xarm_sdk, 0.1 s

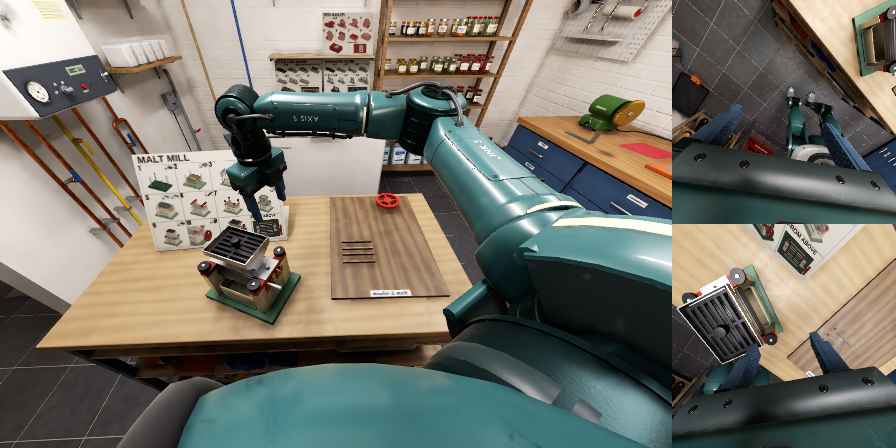R 526 -129 245, 6 -5 -100, 45 -89 7, 70. L 298 271 368, 0 0 -100, 0 -100 0, 110. Base. Head -32 43. Camera 100 -44 565, 62 -39 -68, -53 -85 0
right.set_servo_cartesian([526.2, -129.2, 245.3, 176.0, -1.8, 27.0])
right.set_gripper_position(538)
left.set_servo_cartesian([297.8, 271.1, 367.8, -180.0, 0.2, 0.1])
left.set_gripper_position(850)
base.move(0.0, 0.0, 0.0)
head.move(-31.9, 42.9)

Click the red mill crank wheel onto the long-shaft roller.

right.set_servo_cartesian([535.4, -188.9, 230.2, 172.3, -0.7, 41.1])
right.set_gripper_position(816)
left.set_servo_cartesian([297.9, 271.4, 367.7, -179.9, 0.2, 0.1])
base.move(0.0, -0.1, 0.0)
head.move(-31.7, 42.9)
